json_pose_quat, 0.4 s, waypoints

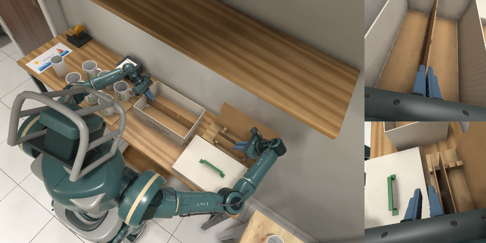R 520 -419 152, 4 63 -78, 100 -6 0, 14. L 554 94 84, -2 -73 -68, -100 4 -1, 2. Base. Camera -72 -333 1149, 48 18 -86, 51 -85 11
{"right": {"position": [0.520, -0.419, 0.152], "rotation": [0.228, -0.688, -0.645, -0.241], "gripper": 0.014}, "left": {"position": [0.554, 0.094, 0.084], "rotation": [0.286, 0.635, -0.660, 0.282], "gripper": 0.002}, "base": [0.000, 0.000, 0.000]}

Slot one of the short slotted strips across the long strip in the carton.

{"right": {"position": [0.550, -0.384, 0.113], "rotation": [0.229, -0.687, -0.645, -0.245]}, "left": {"position": [0.555, 0.094, 0.085], "gripper": 0.000}}
